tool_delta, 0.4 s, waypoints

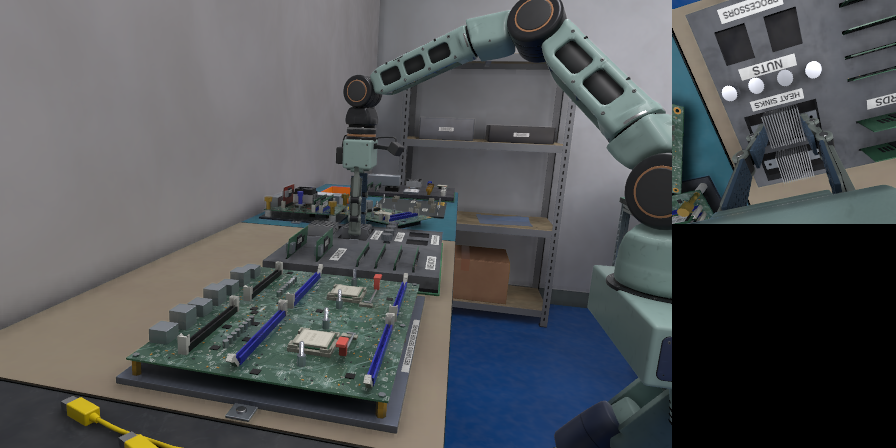R 56 224 1079, 0 100 0, -22 0 -98, 56. Base. Camera 252, 1 21 98, 100 -3 0

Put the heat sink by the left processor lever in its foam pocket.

R500500500500500500512
